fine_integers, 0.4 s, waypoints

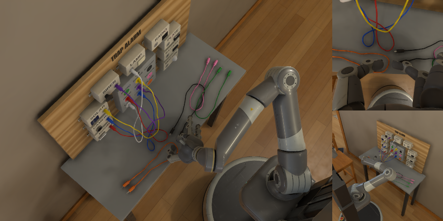R 496 211 52, 65 1 -76, 12 -99 9, 18, tips 0 -22 158, 30 125 157, 0 20 160, -30 125 157. Base. Camera 234 574 1490, 26 -28 -92, -70 -71 3
49605,21090,5226,28992,2189,10805,1828,0,-2184,15765,3034,12521,15656,0,1973,15992,-3034,12477,15683,0,0,0

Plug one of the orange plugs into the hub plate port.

46235,26506,10314,28652,2759,11845,1828,0,-2257,15735,3034,12518,15671,0,1986,15984,-3034,12502,15726,0,0,-1
